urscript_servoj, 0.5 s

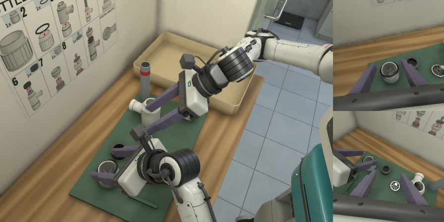R joints 54 47 -52 131 41 -90 -122, 506 -161 165, 67 13 -73, 16 -99 -4, 70. L joints 38 2 -46 96 6 -79 -150, 593 -45 91, 70 -26 -67, -35 -94 -1, 72. Torso joints 389. Base. Camera 423 278 711, 7 -65 -75, -98 -18 7
servoj([0.9416, 0.8187, -0.9004, 2.2919, 0.7136, -1.5668, -2.1338]) # right
rq_move(116) # right
servoj([0.6663, 0.0307, -0.7995, 1.6842, 0.1016, -1.3778, -2.6165]) # left
rq_move(111) # left
set_torso([0.389])
set_base([0.000, 0.000, 0.0000])

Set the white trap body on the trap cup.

servoj([0.6684, 0.0296, -0.7982, 1.6868, 0.1020, -1.3840, -2.6161]) # left
